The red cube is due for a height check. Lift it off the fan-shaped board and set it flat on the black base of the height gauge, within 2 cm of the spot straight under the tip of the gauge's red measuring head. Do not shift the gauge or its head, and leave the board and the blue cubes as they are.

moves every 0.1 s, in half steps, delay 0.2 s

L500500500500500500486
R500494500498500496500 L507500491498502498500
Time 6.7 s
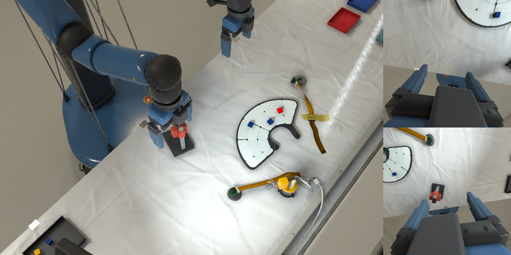C559 R477723382500600500434500425094e417688429 L524741471500600500434500425094e466704523

R502486498491500491500 L520502476493506492473
R504478496485500485500 L531506460487512487500
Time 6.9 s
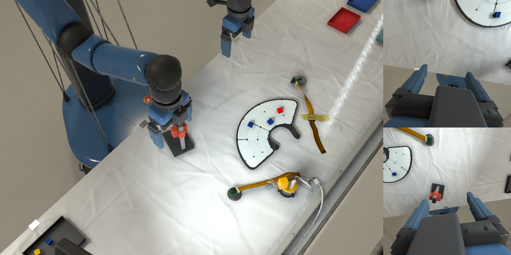C559 R477723382501600499434500425094e416689429 L524741471501600499434500425088e467704523

R506472496480500477500 L540506449483518483479
R506472498482500477500 L544506447478520480500
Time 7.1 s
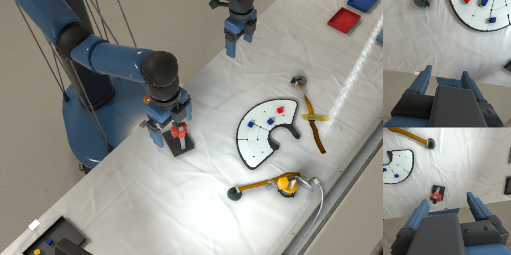C559 R478721382505600495434500425094e416690430 L527741468504600497432500427068e467703522

R504476498487500485500 L542506449476520480487
R502484498491500491500 L539506453474520480500
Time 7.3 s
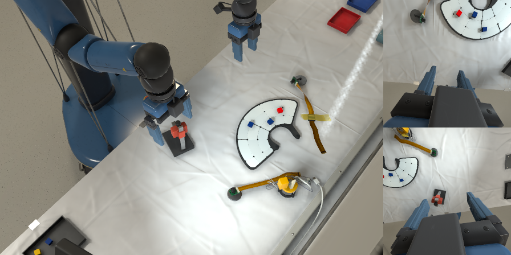C559 R478718381514598488434500425094e413692432 L531742462510599489427500432053e468703521

L539504455475522482500
L539504455475522482500
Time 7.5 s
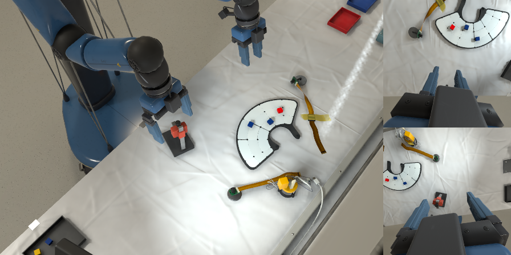C559 R479715381519597483434500425094e411695434 L537743455517596477421500439040e469703521

L539504455473520482500
L537506455473520484500
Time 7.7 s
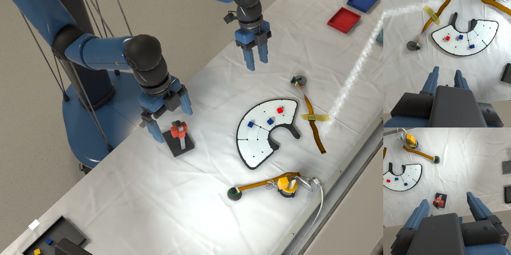C559 R479715381520597483434500425094e410695434 L540744452520593469417500445040e469702522

L539506453471520486500
L540506451471520488500
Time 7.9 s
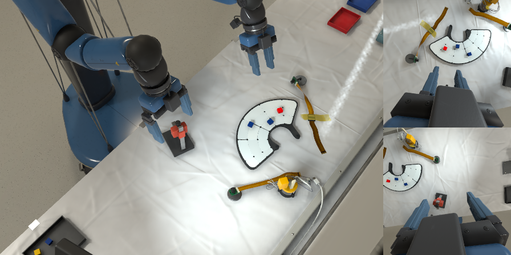C559 R479716381520597483434500425094e410695434 L544744447523588459413500451040e470702522

L544506449471520488500
L541504455475518490500
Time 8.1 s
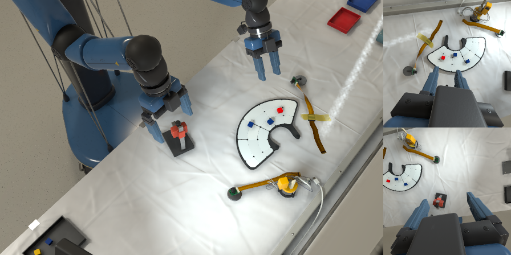C559 R479715381520597483434500425094e410695434 L549745441524582448409500458040e471702522

L535504463483512493500
L522502476490506495500
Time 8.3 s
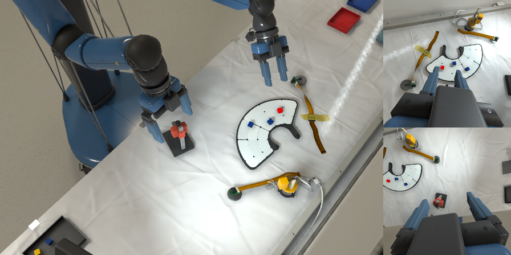C559 R479715381520597483434500425094e410695434 L554746435522574437406500466040e477698520

hold
hold
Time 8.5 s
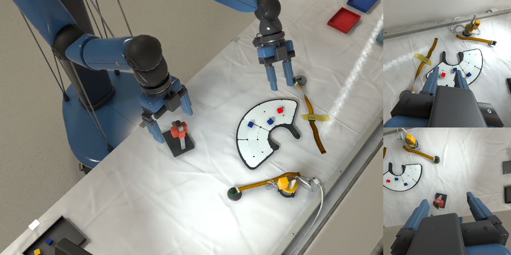C559 R479716381520597483434500425094e410695434 L557746432522572434405500469040e479697519

hold
hold
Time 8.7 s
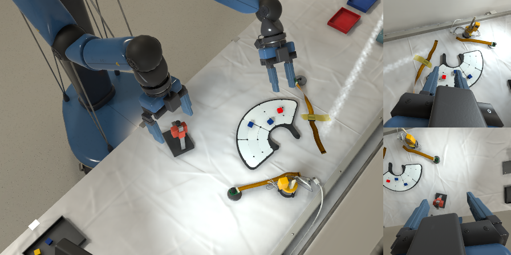C559 R479716381520597483434500425094e410695434 L557746432522571433405500469040e480696518

R500506500 L500506500
R500520500e500518500 L500520500e502518500
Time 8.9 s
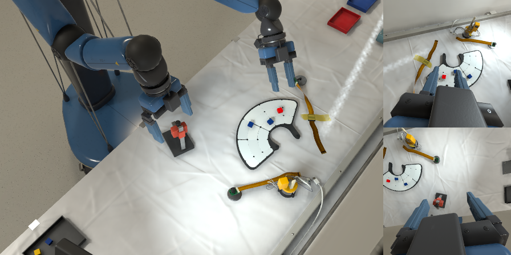C559 R478715381520597483434500425094e410695434 L557746432522571433405500469040e480696518

R500536500e500536500 L500536500e502536500
R500546500e500544502 L500546500e502544500
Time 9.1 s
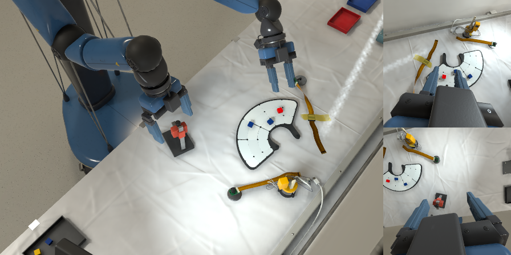C559 R479718381520597483434500425094e410696435 L557748432522571433405500469040e480698518

R500548500e498544502 L500548500e502540500
R500544500e498542502 L500544500e502540500
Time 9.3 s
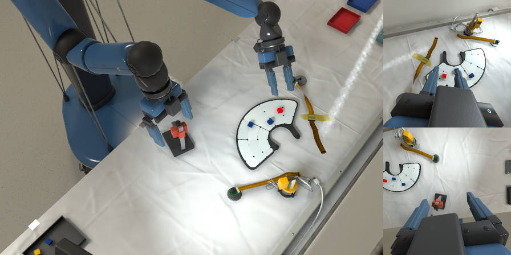C559 R479721381520597483434500425094e410699435 L557752432522571433405500469040e480700518

R498534500e502540500 L500534500e500540500
R498518500e504532498 L500518500e500536502
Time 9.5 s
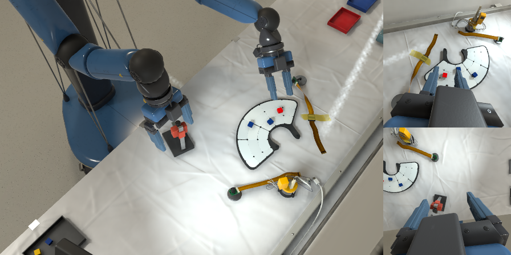C559 R479727381520597483434500425094e410704435 L557758432522571433405500469040e480705518

hold
hold
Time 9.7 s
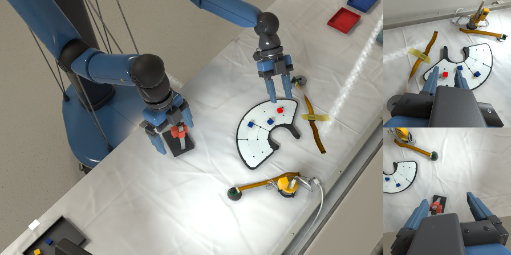C559 R478730381520597483434500425094e410708435 L557761432522571433405500469040e480709518

R500500502
hold
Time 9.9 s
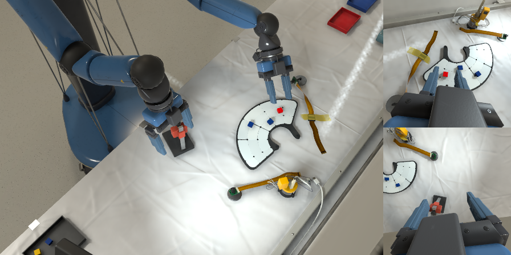C559 R479730381520597483434500425094e410710434 L557761432522571433405500469040e480711518

hold
L503514490500502500500
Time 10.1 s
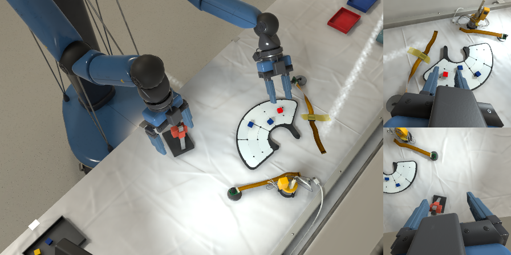C559 R479730381520597483434500425094e410710434 L557761432522571433405500469040e480711518

L507530481
L505536484
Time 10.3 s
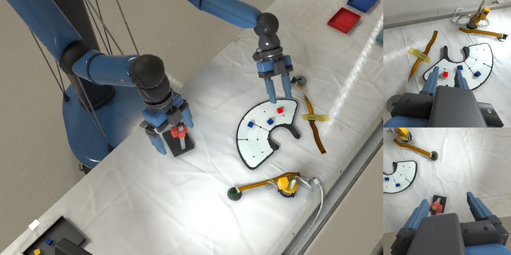C559 R479730381520597483434500425094e410710434 L558763431522571433405500469040e481711517

L501536490
L502528496
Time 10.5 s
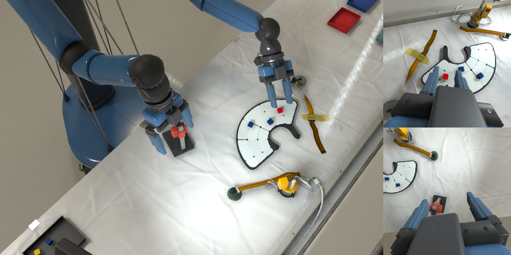C559 R479730381520597483434500425094e410710434 L558766429522571433405500470040e482709516

L500520500
hold
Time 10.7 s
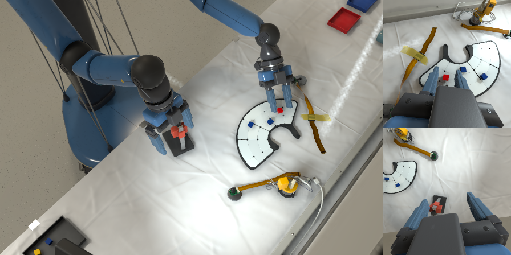C559 R479731381520597483434500425094e410710434 L559770428521571433405500470040e484708515

hold
hold
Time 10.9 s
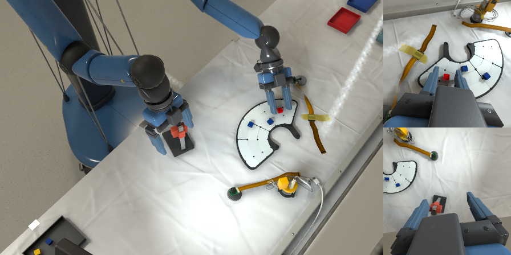C559 R479731381520597483434500425094e410710434 L559771428522571433405500470040e484707514

L498500500500500500460
hold
L500500500
hold
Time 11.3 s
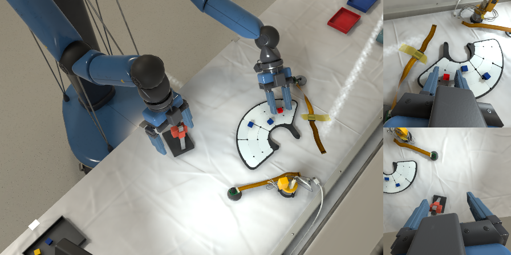C559 R479731381520597483434500425094e410710434 L558771428522571433405500470040e484707514

hold
hold
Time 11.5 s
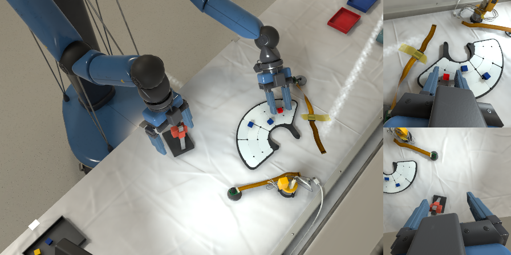C559 R479731381520597483434500425094e410710434 L559771428522571433405500470032e484707514

hold
hold
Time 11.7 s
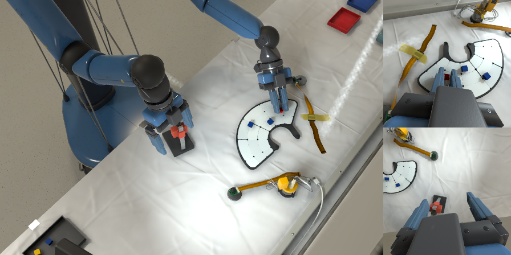C559 R479731381520597483434500425094e410710434 L559771428522571433405500470014e484707514

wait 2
L500486500
L498472500
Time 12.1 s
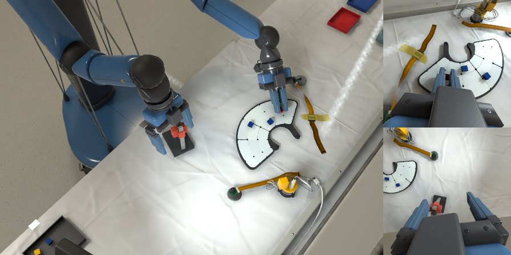C559 R479731381520597483434500425094e410710434 L559771428522571433405500470014e484707514

L496456500
L492448501
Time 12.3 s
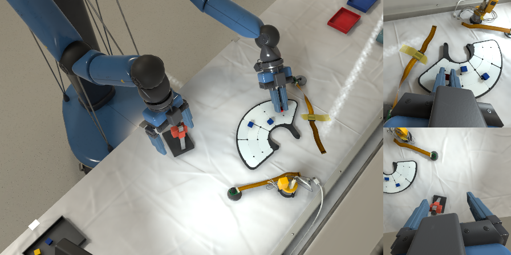C559 R479731381520597483434500425094e410710434 L559769428522571433405500470014e484707514

L490454499
L492470499
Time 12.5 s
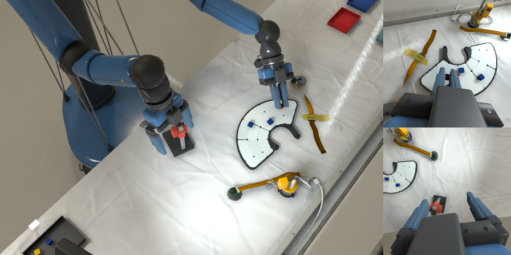C559 R479731381520597483434500425094e410710434 L558763428522571433405500470014e482709516

L496486500
hold
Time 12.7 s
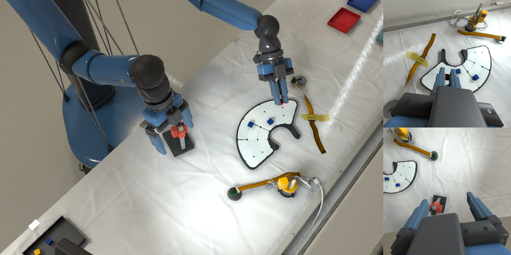C559 R478730381520597483434500425094e410710434 L557759428522571433405501470014e481710516

hold
L482494497
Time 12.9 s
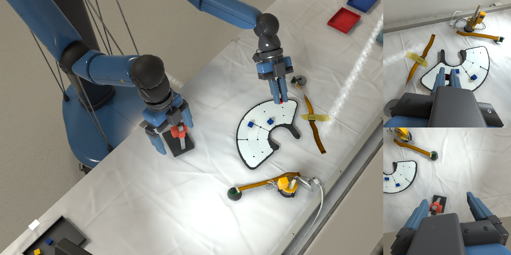C559 R479731381520597483434500425094e410710434 L557759428522571433405500470014e480710516

L457488493
L431486491
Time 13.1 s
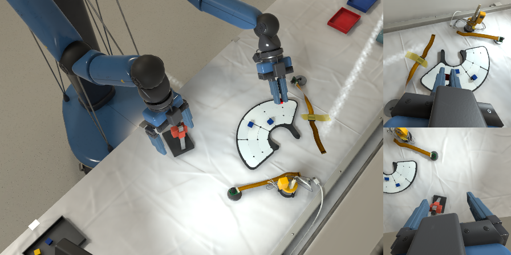C559 R479731381520597483434500425094e410710434 L555758428522571433405500470014e479711517

L411486489
L401488489
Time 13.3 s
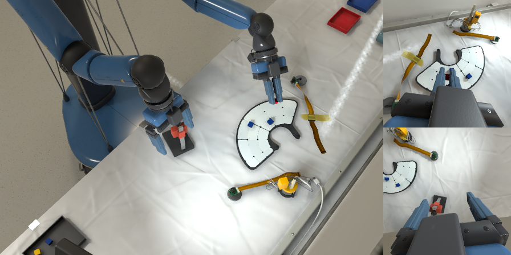C559 R479731381520597483434500425094e410710434 L548757427522571433405500470014e474714518

L399492489
L399496489500498502500
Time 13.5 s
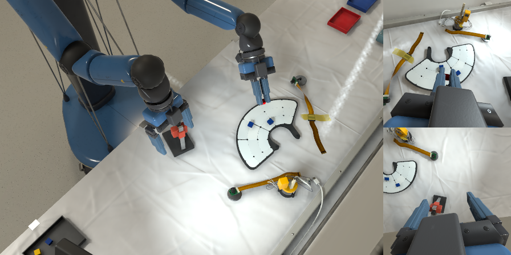C559 R479731381520597483434500425094e410710434 L540756426522571433405501470014e471716519

L397498492
L397498492
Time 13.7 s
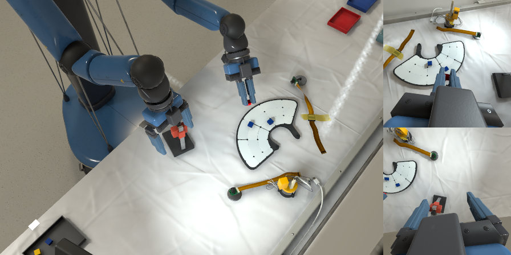C559 R478731381520597483434500425094e410710434 L529755425522571433405501469014e464719522

L399500491
L399502493500500500500
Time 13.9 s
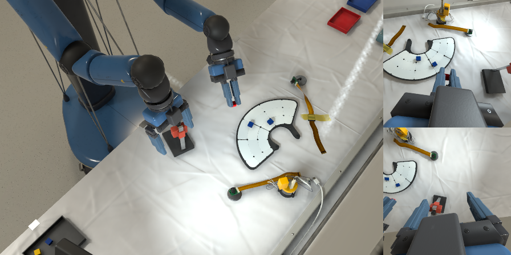C559 R479731381520597483434500425094e410710434 L517755424522571433405500468014e457722525

L397504494
L397506494
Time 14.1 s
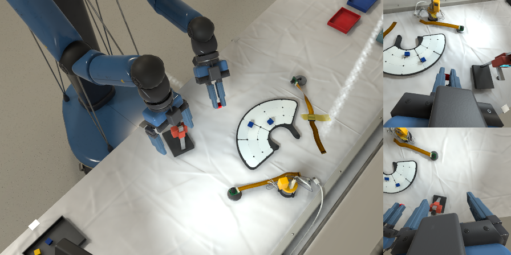C559 R479731381520597483434500425094e410710434 L504755422523571433405500468014e450724530

L399510491498500500500
L403516487498498500500
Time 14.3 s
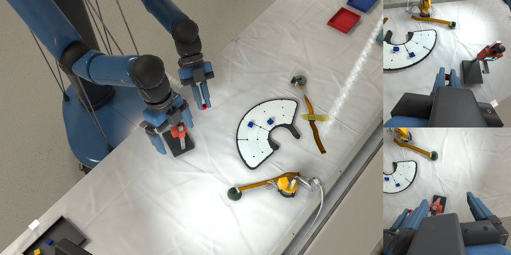C559 R479731381520597483434500425094e410710434 L495755422523571433405500468014e448724532

L410520483
L436526475
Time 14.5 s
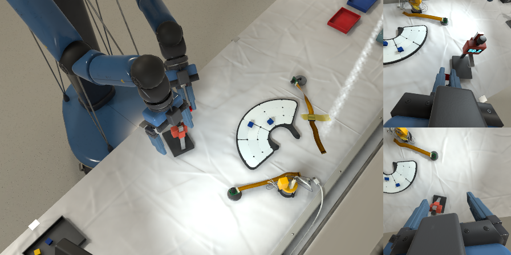C559 R479731381520597483434500425094e410710434 L484757420523571433405500467014e445725534

L466528472
L489518481
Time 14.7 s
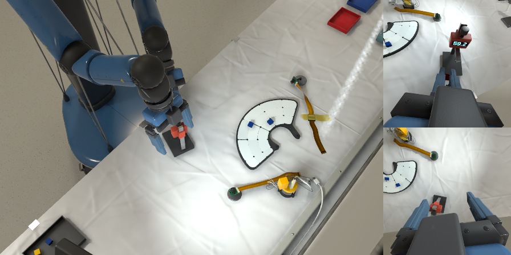C559 R478730381520597483434500425094e410710434 L474760417524570433406500467014e443725534

hold
L500500498
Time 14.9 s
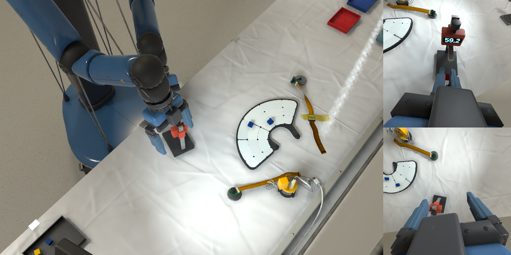C559 R478731381520597483434500425094e410710434 L472762415524570433406500467014e443725533

hold
hold
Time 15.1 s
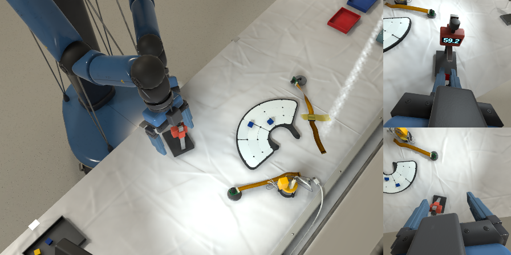C559 R479731381520597483434500425094e410710434 L472763415523570433406500467014e443725532

hold
L505506490
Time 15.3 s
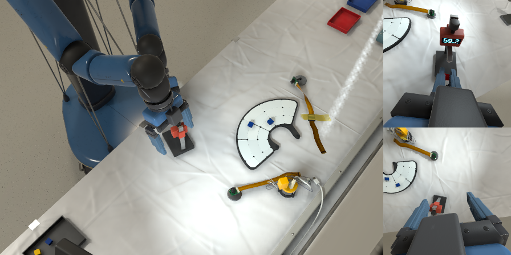C559 R479730381520597483434500425094e410710434 L472763414523570433406500467014e443725532

L510514477
L512518471
